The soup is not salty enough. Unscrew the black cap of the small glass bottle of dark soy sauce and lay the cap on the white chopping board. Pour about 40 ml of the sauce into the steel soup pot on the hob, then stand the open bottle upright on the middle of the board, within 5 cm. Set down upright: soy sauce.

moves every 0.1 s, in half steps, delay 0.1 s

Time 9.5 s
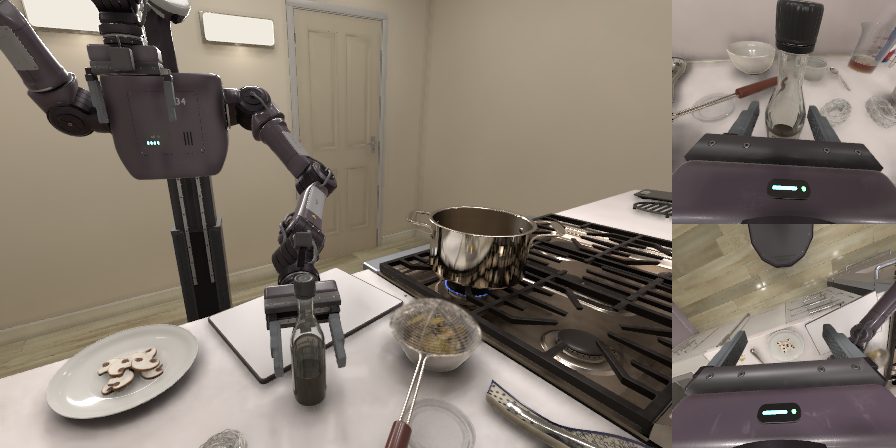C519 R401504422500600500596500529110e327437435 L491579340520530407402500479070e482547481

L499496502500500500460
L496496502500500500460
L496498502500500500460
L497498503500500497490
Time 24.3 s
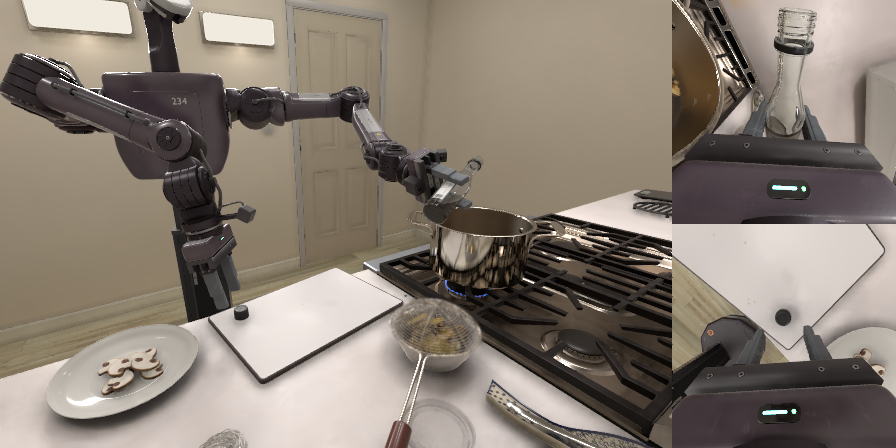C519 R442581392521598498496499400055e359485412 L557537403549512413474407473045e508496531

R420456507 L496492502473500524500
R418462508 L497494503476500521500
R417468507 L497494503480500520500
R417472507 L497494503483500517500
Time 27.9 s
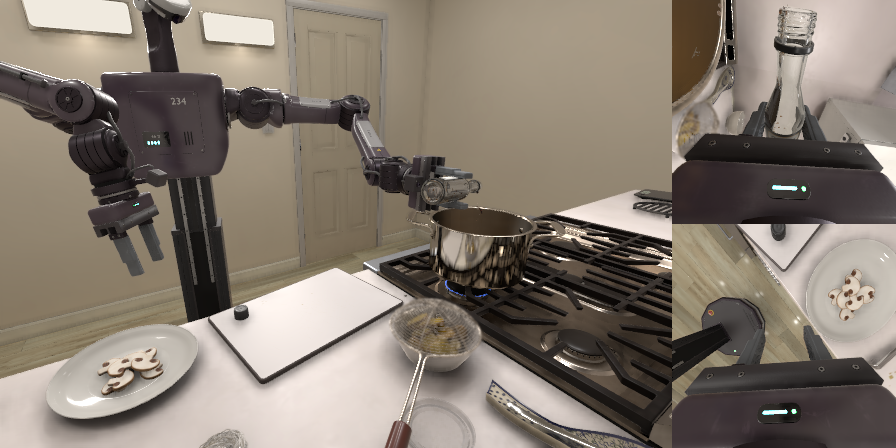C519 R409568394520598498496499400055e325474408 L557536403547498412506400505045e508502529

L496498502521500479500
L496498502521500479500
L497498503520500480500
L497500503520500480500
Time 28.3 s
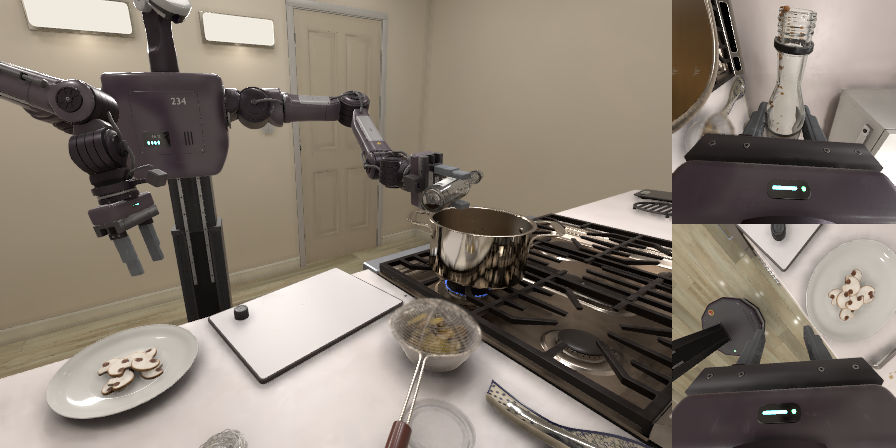C519 R409568394521598498496499400055e325474408 L557537403547504412490401490045e508499530

L497498503516500485500
L496498505509500489500
hold
L496498502501500498500
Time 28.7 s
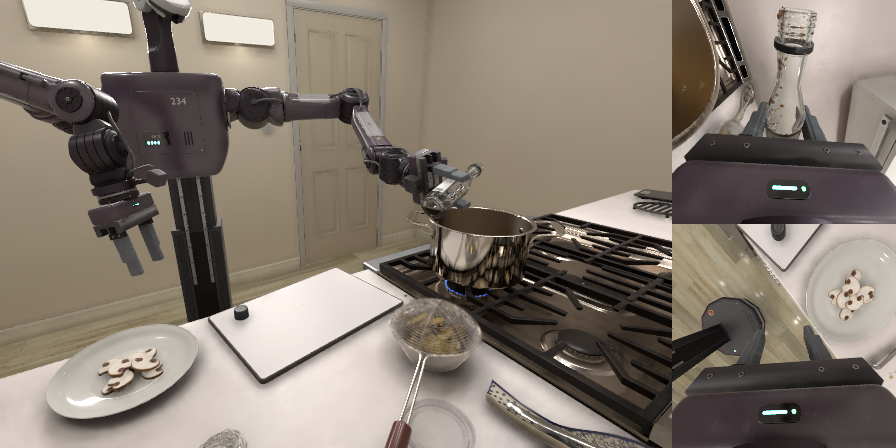C519 R409568394521598498496499400055e325474408 L557537403548508413480404480045e508497531

hold
hold
hold
hold
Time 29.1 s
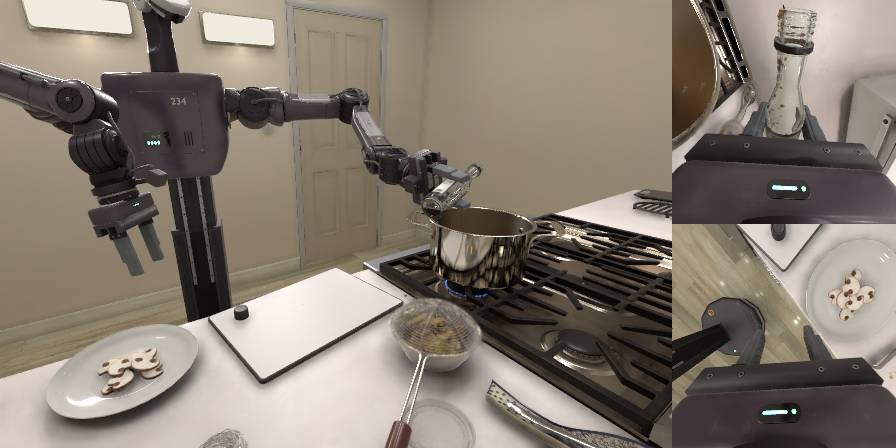C519 R409568394520598498496499400055e325474408 L557537403548509413480404480045e508497531

hold
R497498500
hold
hold
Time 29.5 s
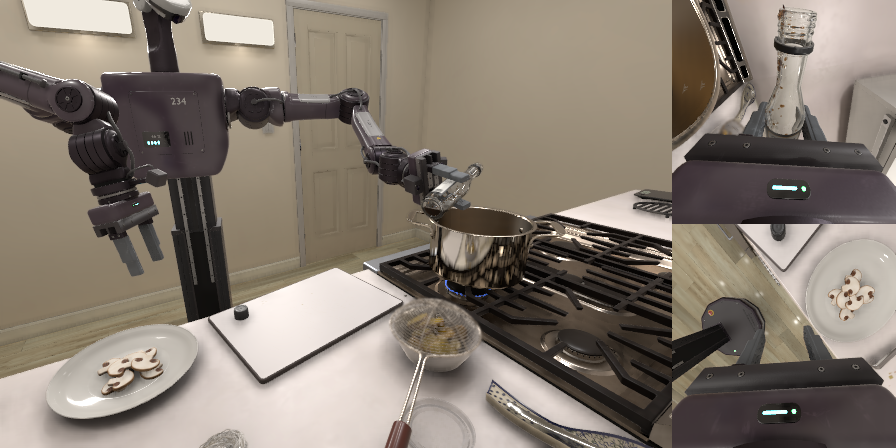C519 R409568394521598498496499400055e325474408 L557537403548509413480404480045e508497531

hold
hold
hold
hold
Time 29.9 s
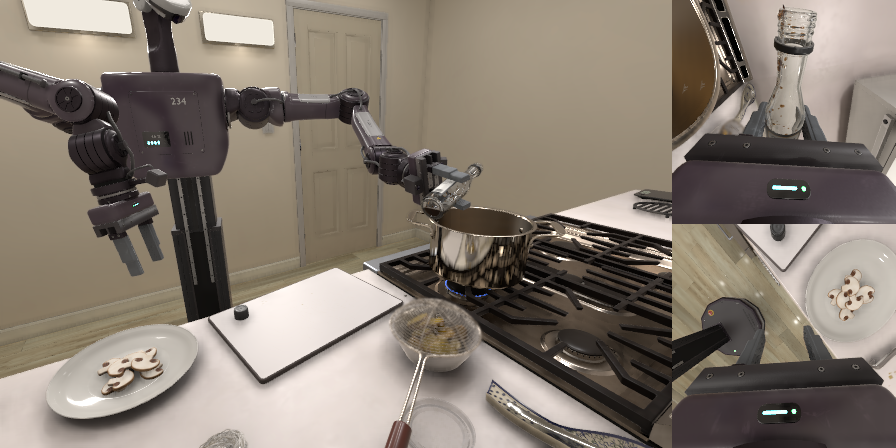C519 R409568394520598498496499400055e325474408 L557537403548509413480404480045e508497531

hold
hold
hold
hold
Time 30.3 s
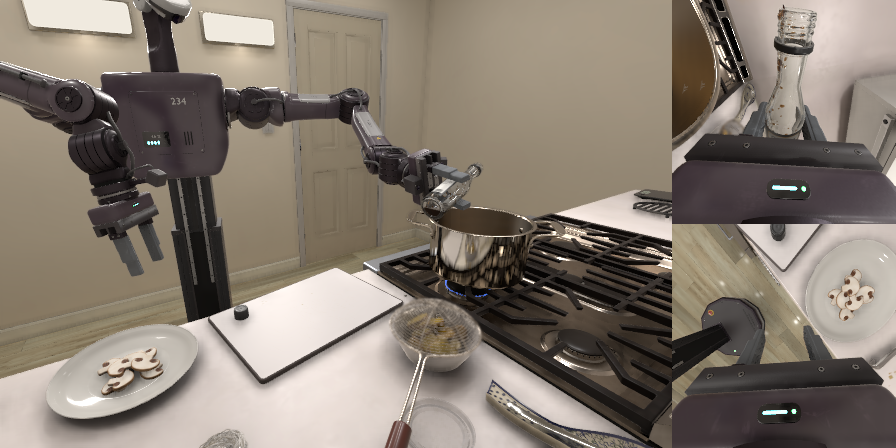C519 R409568394520598498496499400055e325474408 L557537403548509413480404480045e508497531

hold
hold
hold
hold
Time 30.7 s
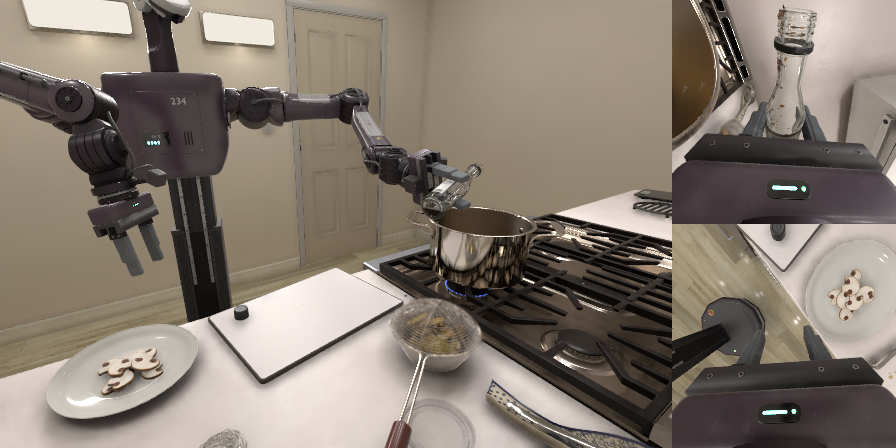C519 R409568394520598498496499400055e325474408 L557537403548509413480404480045e508497531

hold
hold
hold
hold
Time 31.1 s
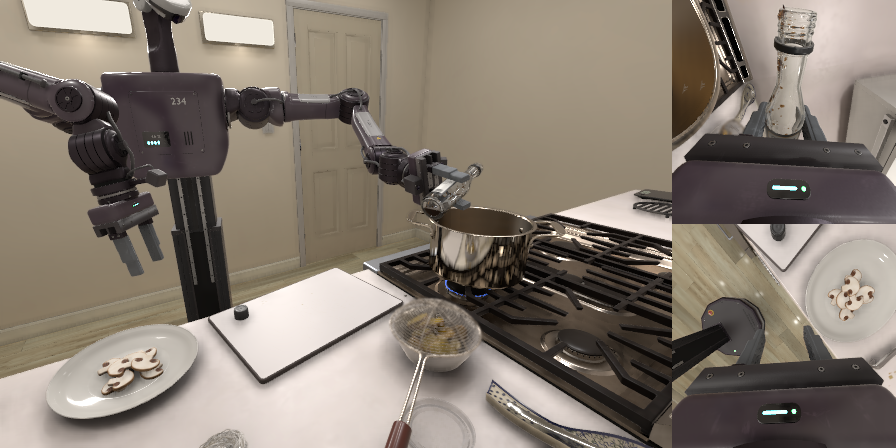C519 R409568394520598498496499400055e325474408 L557537403548509413480404480045e508497531

hold
hold
hold
hold
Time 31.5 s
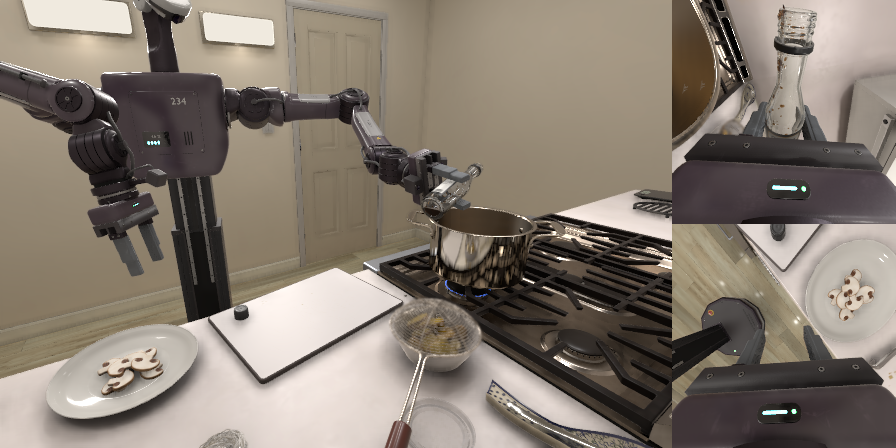C519 R409568394521598498496499400055e325474408 L557537403548509413480404480045e508497531

hold
hold
hold
hold
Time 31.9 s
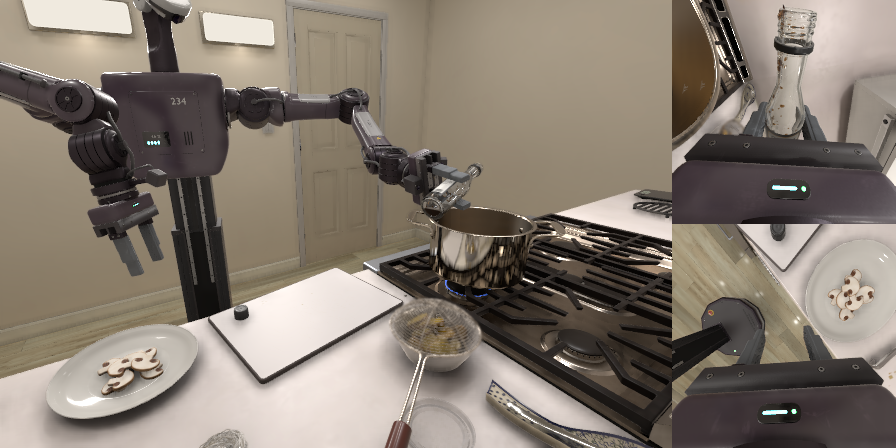C519 R409568394521598498496499400055e325474408 L557537403548509413480404480045e508497531

hold
hold
hold
hold
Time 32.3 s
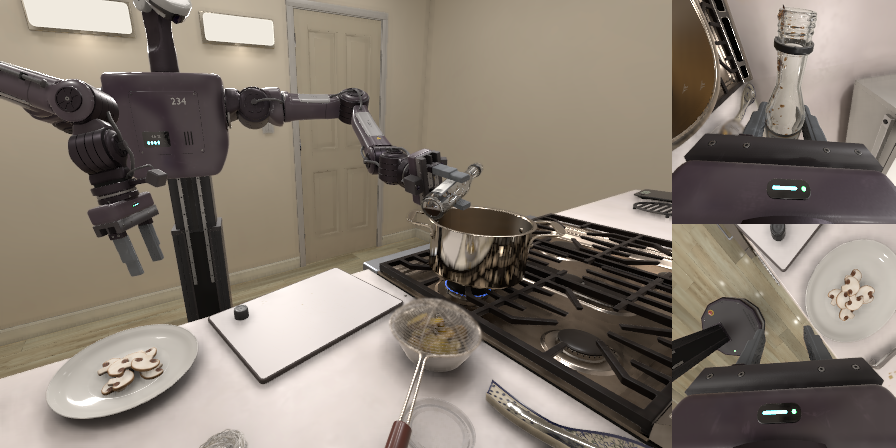C519 R409568394521598498496499400055e325474408 L557537403548509413480404480045e508497531

hold
hold
hold
hold
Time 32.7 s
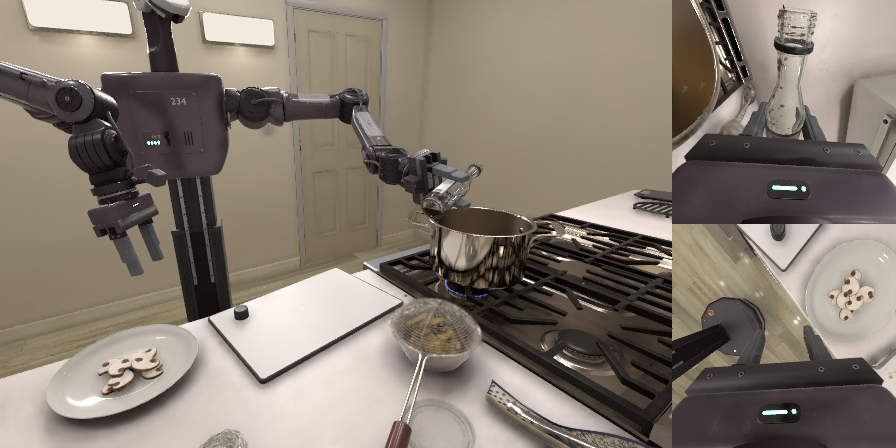C519 R409568394520598498496499400055e325474408 L557537403548509413480404480045e508497531

L490496502504502495500
L482496500509504489500
L467494498516506482500
L453494496522508474500
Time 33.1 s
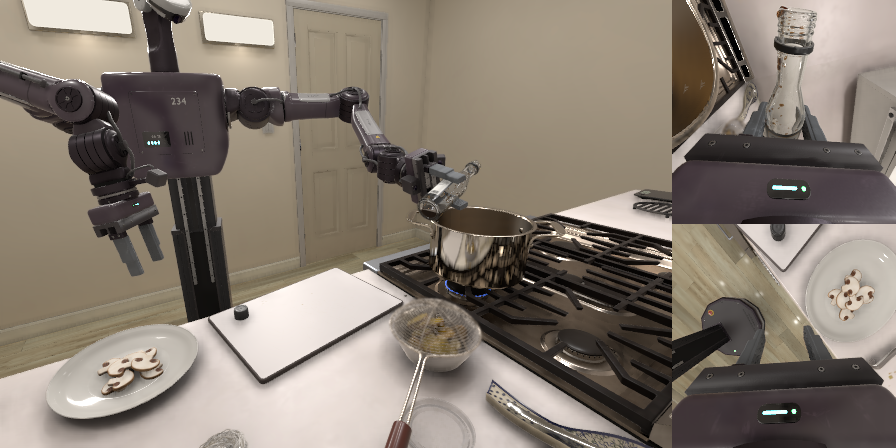C519 R409568394520598498496499400055e325474408 L555537403547511412474407475045e508496531

L442496494528510468500
L433498492530512465500
L427500492529514464500
L427504492527514463500
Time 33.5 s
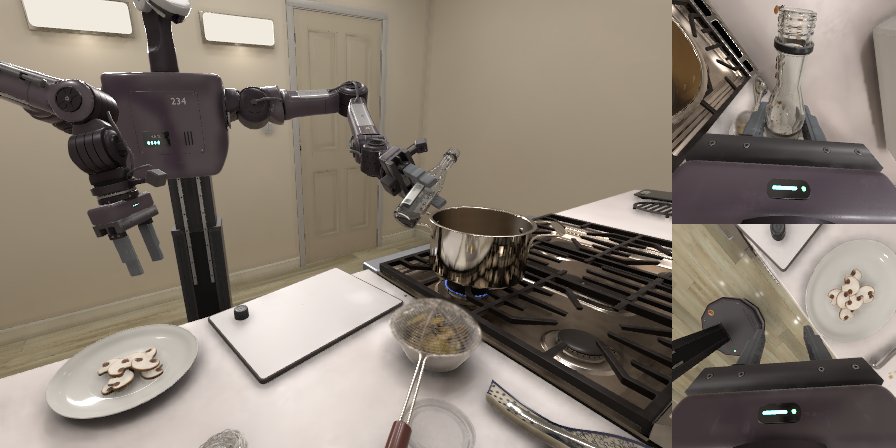C519 R409568394521598498496499400055e325474408 L540537400542520412447426458045e507491532

L427508492527512463500
L423510491526512464500
L420512491525512463500
L420516491522514463500
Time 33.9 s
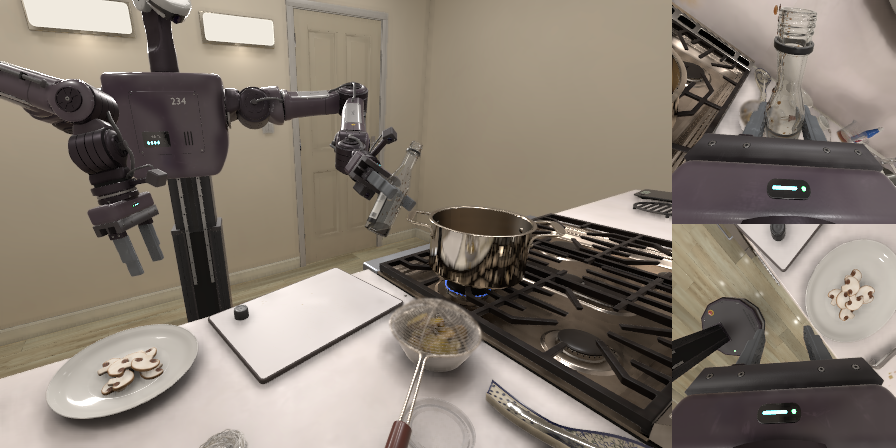C519 R409568394520598498496499400055e325474408 L523540398541526413426454451045e507494531

L420520491520514465500
L420524491520512465500
L419530490518512465500
L419538490514512469500
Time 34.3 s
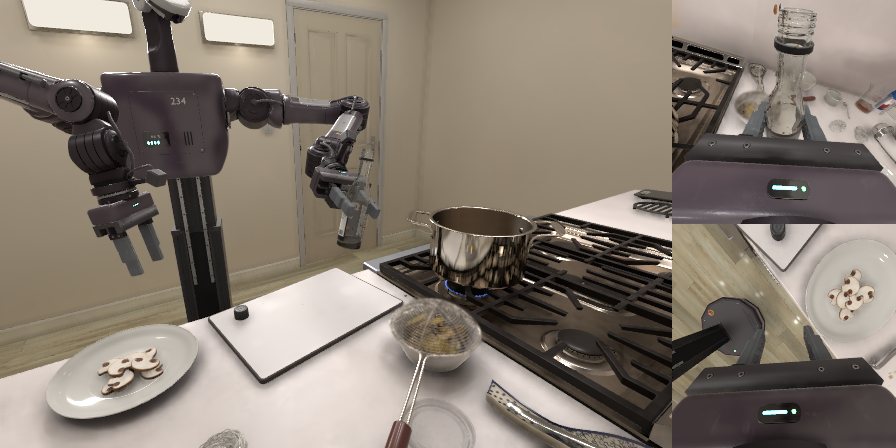C519 R409568394520598498496499400055e325474408 L506546395540529413412483455045e508507527

L421546489511512475500e491576468
L426554491509512481500
L433560492505510488500
L443570495502506494500
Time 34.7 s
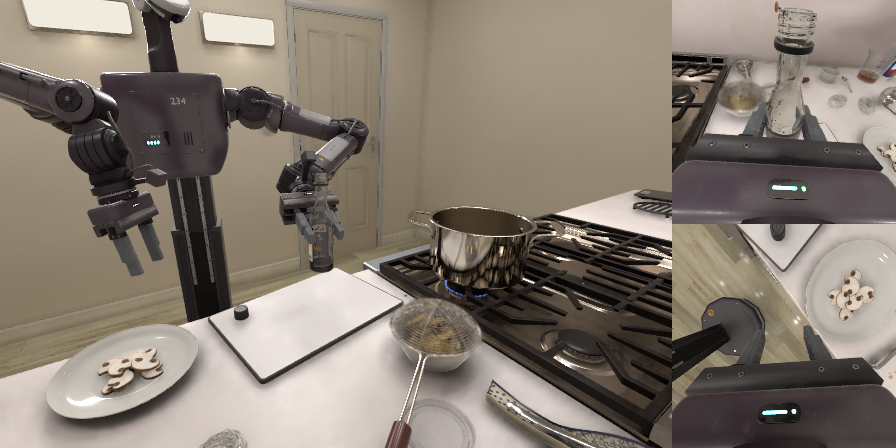C519 R409568394521598498496499400055e325474408 L490558393537530412408499461045e505523521

L460568497500504497500
L474562499
L484552500
L492540501
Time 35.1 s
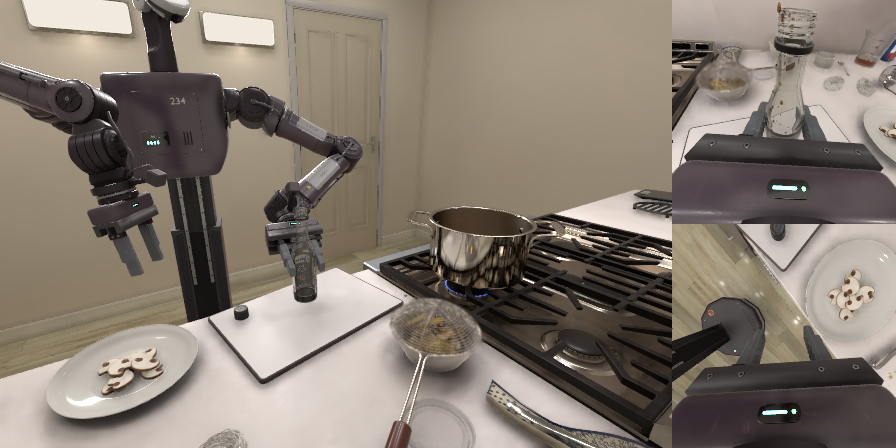C519 R409568394520598498496499400055e325474408 L484573392535529411407500463045e500534518

L496526502
L497514503
hold
L497504503
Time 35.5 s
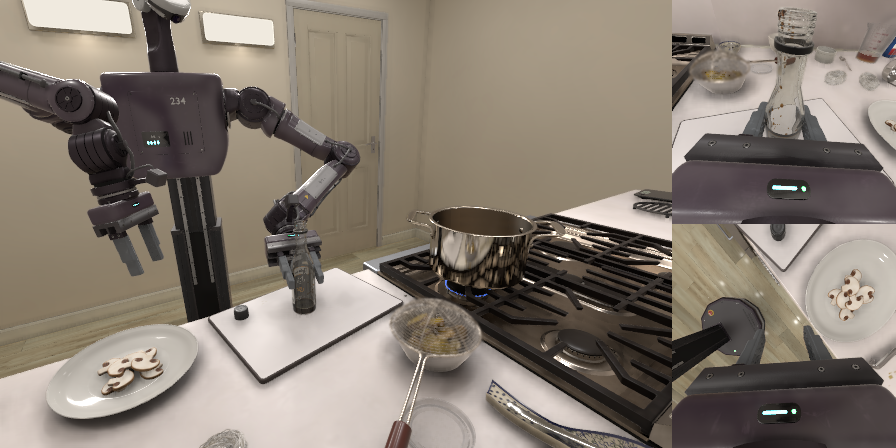C519 R409568394521598498496499400055e325474408 L484576392535529411407500463045e499536517

R499500502
hold
hold
hold
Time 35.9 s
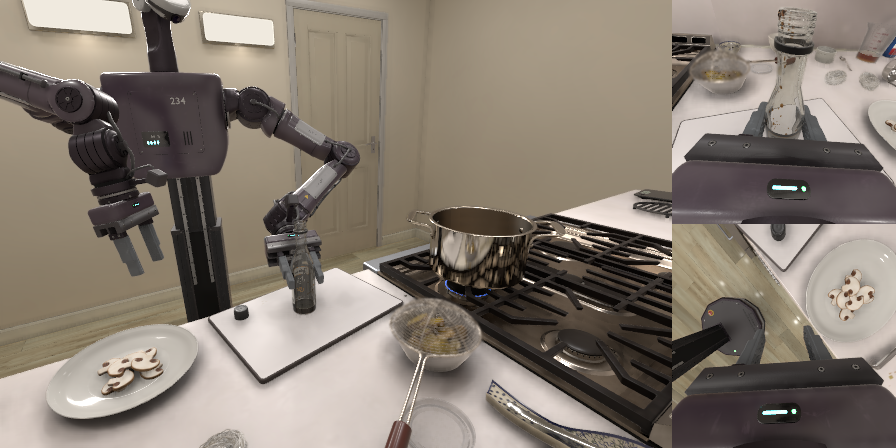C519 R409568394521598498496499400055e325474408 L484576392535529411407500463045e499536517

L499498502500500500500
hold
hold
hold
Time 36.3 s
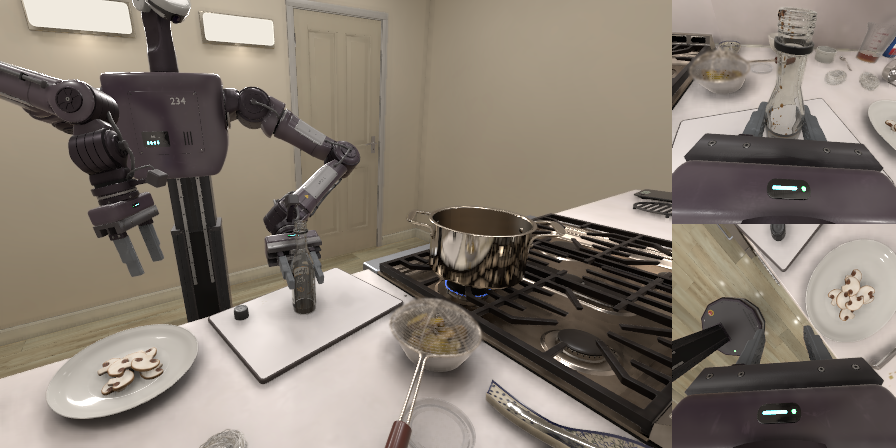C519 R409568394520598498496499400055e325474408 L484576392535529411407500463045e499536517

L496498502498500499540
hold
L497498500500500500500
hold
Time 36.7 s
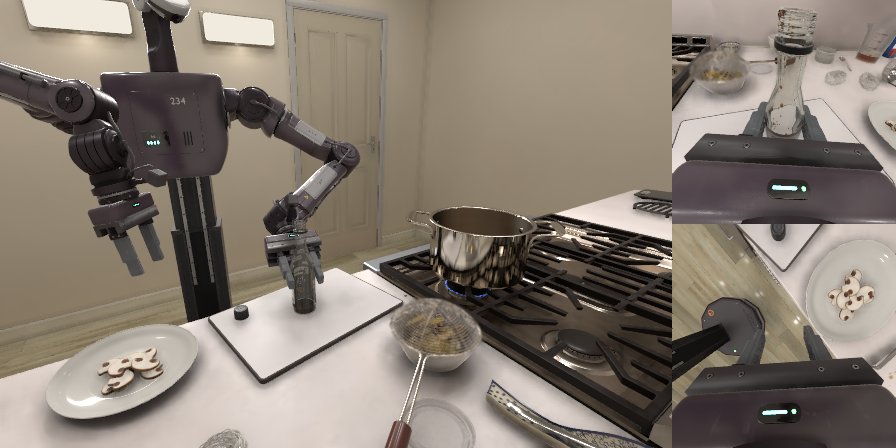C519 R409568394521598498496499400055e325474408 L484576392535529411407500463047e499536517

L499498502
hold
hold
hold
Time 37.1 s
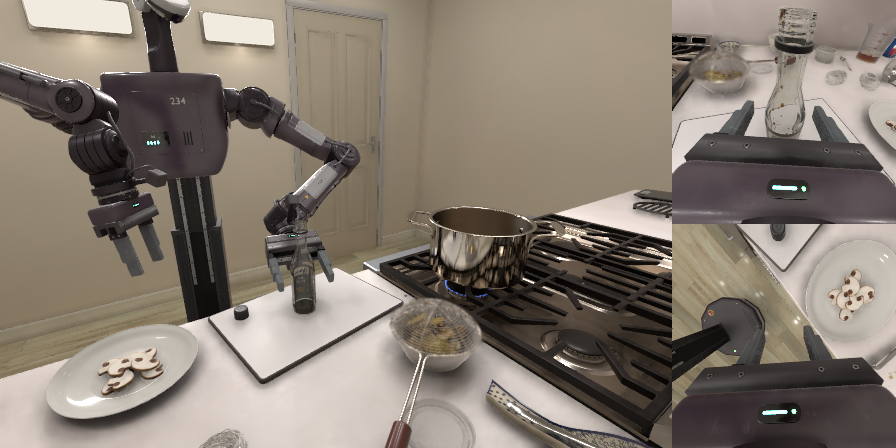C519 R409568394521598498496499400055e325474408 L484576391535529411407500463085e499536517

L496498505
L494500510
L489502522
L481500542
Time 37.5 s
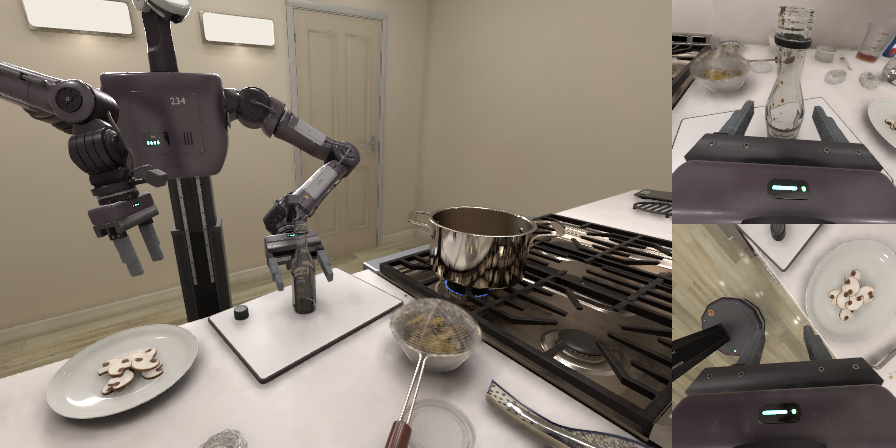C519 R409568394521598498496499400055e325474408 L483577393535529411407500463085e499536517

L476492561
L469482574
L466474582
L468468576500498500500
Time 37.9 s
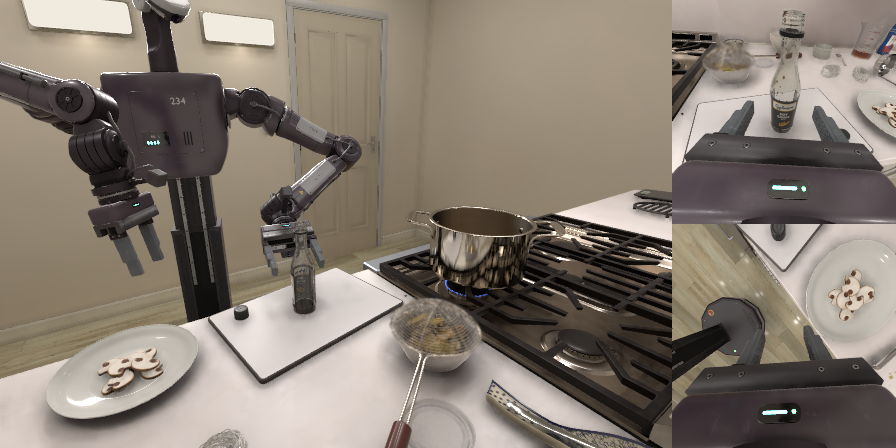C519 R409568394521598498496499400055e325474408 L477574409535529411407500463085e501531525

L474464563
L483468541
L487478523500500500500
L492490512
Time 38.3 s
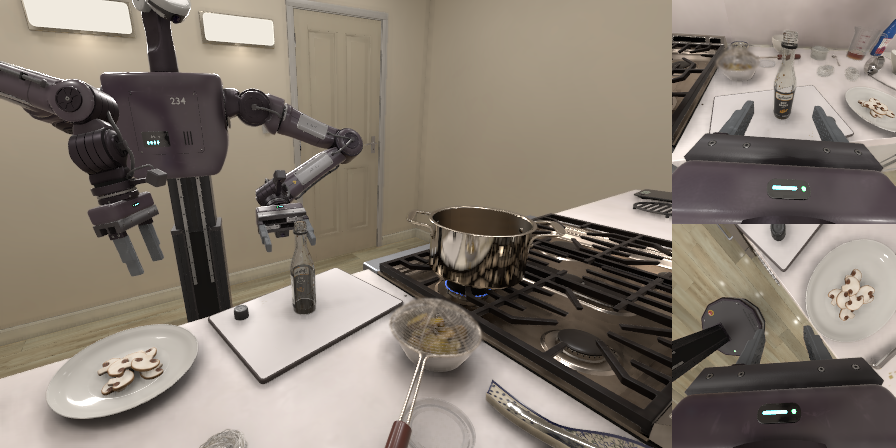C519 R409568394521598498496499400055e325474408 L473567419535530411407500463085e502526529

hold
hold
hold
hold
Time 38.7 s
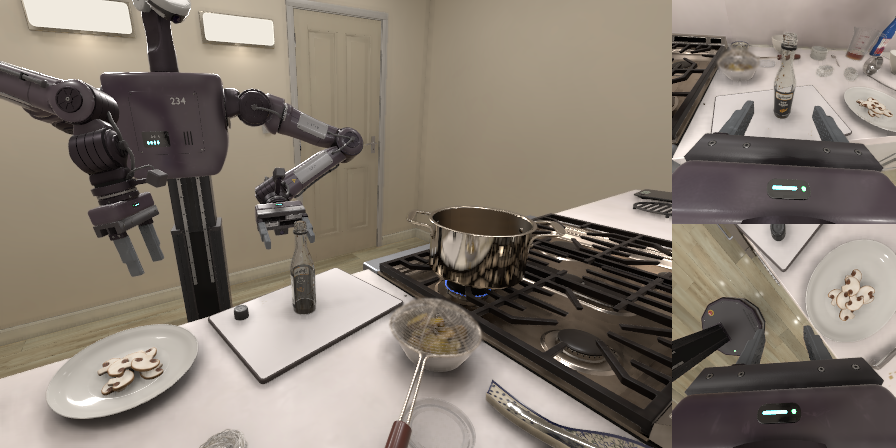C519 R409568394520598498496499400055e325474408 L473567419536529411407500463085e502526529

hold
hold
hold
hold
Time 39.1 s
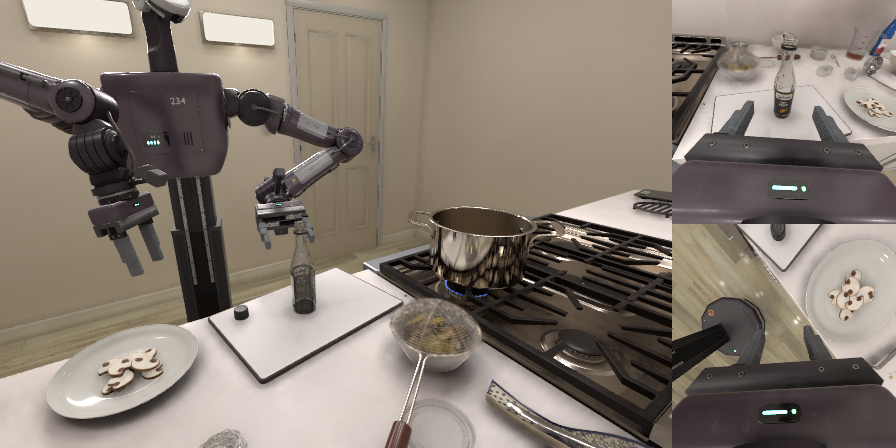C519 R409568394521598498496499400055e325474408 L473567419536529411407500463085e502526529

hold
hold
hold
hold
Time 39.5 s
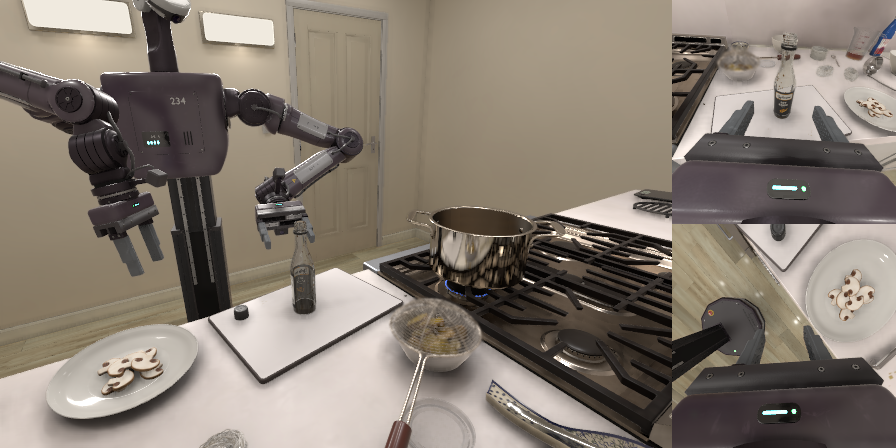C519 R409568394521598498496499400055e325474408 L473567419536529411407500463085e502526529

hold
hold
hold
hold
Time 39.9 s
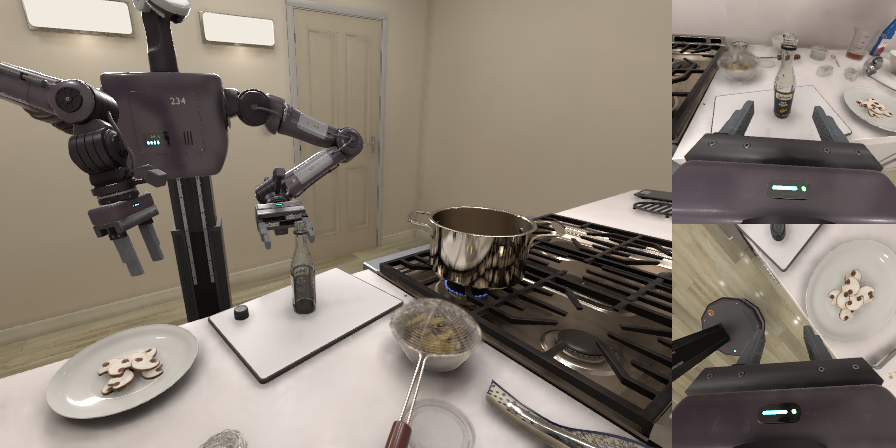C519 R409568394521598498496499400055e325474408 L473567419536529411407500463085e502526529

done
